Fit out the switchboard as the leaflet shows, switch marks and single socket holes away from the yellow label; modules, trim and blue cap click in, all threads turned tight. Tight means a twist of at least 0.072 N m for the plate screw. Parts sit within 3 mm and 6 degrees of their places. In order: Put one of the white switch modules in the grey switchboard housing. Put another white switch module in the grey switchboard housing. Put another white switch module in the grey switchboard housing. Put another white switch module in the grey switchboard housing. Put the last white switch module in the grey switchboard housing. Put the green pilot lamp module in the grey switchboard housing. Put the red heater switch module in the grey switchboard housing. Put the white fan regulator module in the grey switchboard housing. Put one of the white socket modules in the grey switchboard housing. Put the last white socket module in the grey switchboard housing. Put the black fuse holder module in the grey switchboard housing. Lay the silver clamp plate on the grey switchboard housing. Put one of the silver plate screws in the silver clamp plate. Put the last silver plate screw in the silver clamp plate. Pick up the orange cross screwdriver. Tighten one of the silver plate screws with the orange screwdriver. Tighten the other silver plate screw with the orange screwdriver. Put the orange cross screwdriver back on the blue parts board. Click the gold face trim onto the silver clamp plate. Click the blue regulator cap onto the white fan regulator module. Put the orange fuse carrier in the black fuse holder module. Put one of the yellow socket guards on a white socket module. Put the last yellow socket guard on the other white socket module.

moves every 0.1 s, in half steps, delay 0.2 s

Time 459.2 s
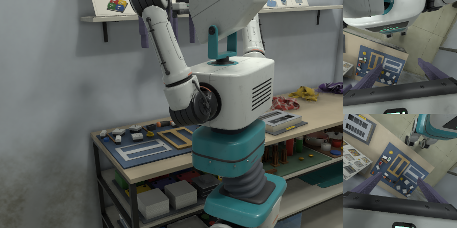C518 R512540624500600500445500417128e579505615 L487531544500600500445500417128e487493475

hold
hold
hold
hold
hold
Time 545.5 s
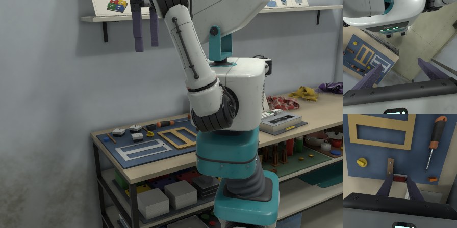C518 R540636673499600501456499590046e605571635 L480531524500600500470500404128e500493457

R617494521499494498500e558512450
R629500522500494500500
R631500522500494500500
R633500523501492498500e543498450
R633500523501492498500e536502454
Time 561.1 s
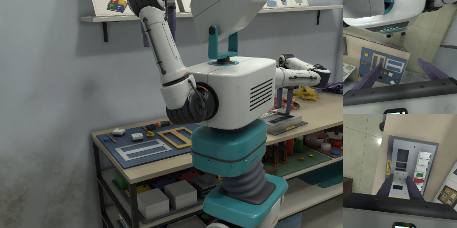C518 R644637671500600500442500581046e653577597 L490531549500600500439500420128e485493480

R500514500
R500510500
R500510500
R500508500
R500504500
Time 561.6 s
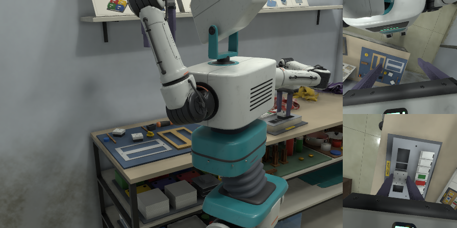C518 R644642671500600500442500581046e653577596 L490531549500600500439500420128e485493480

R500502500
hold
hold
R500506500
R500514500
R500522500e498512499
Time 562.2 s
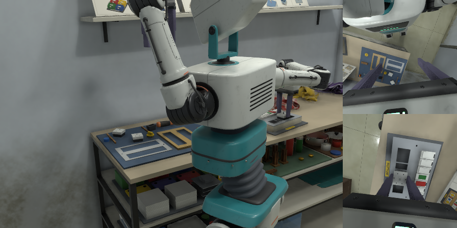C518 R644643671500600500442500581046e653577596 L490531549500600500439500420128e485493480

R500526500
R500518500
hold
R500508500
R501500498
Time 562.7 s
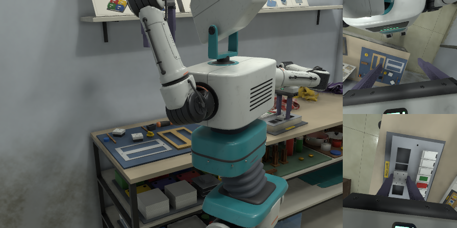C518 R644646671500600500441500581046e652579597 L489531548500600500439500421128e484493480

R500498500
hold
R500498500
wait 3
R500498500500500500513
hold
hold
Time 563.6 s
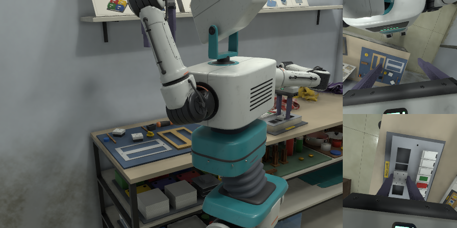C518 R644646671500600500441500581046e653578596 L490531549500600500439500420128e485493480

hold
hold
hold
R500492500
R500474500
R488462497
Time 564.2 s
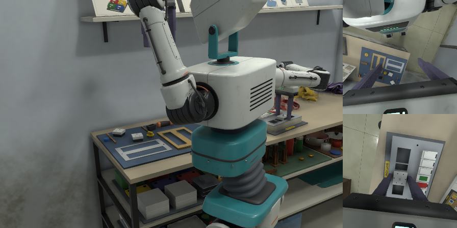C518 R644646671500600500442500581059e653578596 L490531549500600500439500420128e485493480

R471462494500502500500
R443472488500504500500e500500500
R412486481500504500500e496508505
R388498477500506500500e495506511
R374502475500506500500e490502522
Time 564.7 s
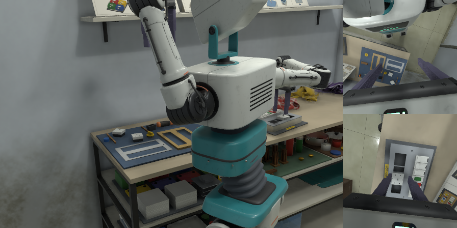C518 R635637669500600500443500582059e653577596 L490531549500600500439500420128e485493480

R369502471498506501500e484498533
R368500473499508502500e477494545
R368500473499508502500e470492554
R366500473499506502500e464486561
R368500473499506502500e454480568
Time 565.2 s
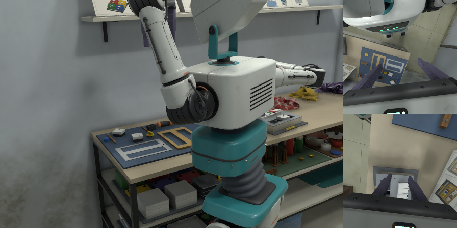C518 R601637662501600501449500586059e648576607 L490531549500600500439500420128e485493480

R368500473499506502500
R368500473499506504500
R369502471499508502500
R368500473499508502500
R368500473499506502500
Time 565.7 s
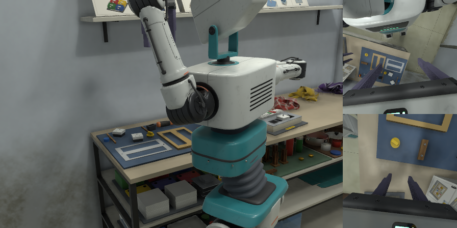C518 R565637655501600500454500589059e630568627 L490531549500600500439500420128e485493480

R368500473499506502500
R368500473499506502500e381468547
R368500473499508502500e376466536
R368498475501508502500
R368500475501506502500
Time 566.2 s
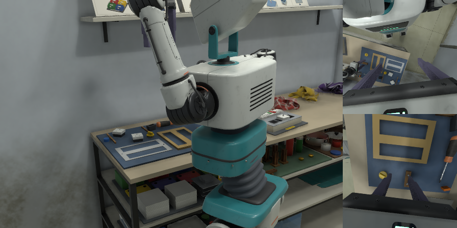C518 R529638647502600500460501591059e598559642 L490531549500600500439500420128e485493480

R368500475499506504500
R368500473499506502500
R368500475501506502500
R368500475501506502500
R368498475501508502500
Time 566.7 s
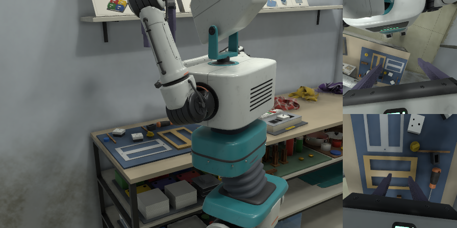C518 R493638639501600500465501594059e562558641 L490531549500600500439500420128e485493480

R374500475501506502500
R381504479501506502500
R404512485
R436520490501502502500
R466518497
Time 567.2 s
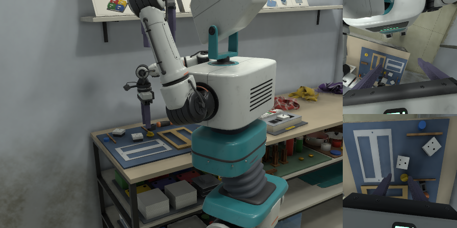C518 R459638632502600499472501596059e531563624 L490531549500600500439500420128e485493480

R487510503
hold
hold
hold
hold
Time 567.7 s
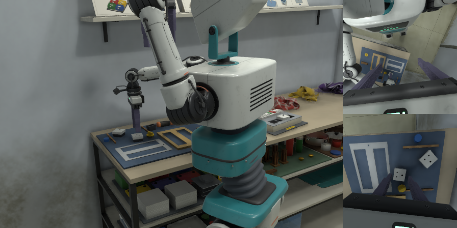C518 R453641631501600500472500596059e526565620 L490531549500600500439500421128e485493480

R500524500500502500500
R498546499
R498546499
R499530502
R500516500
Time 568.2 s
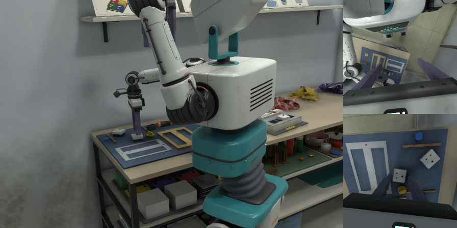C518 R453648631501600500473500596059e525569619 L490531549500600500439500420128e485493480

R500506500
hold
hold
R500500500499500502460
R500500500499500502460
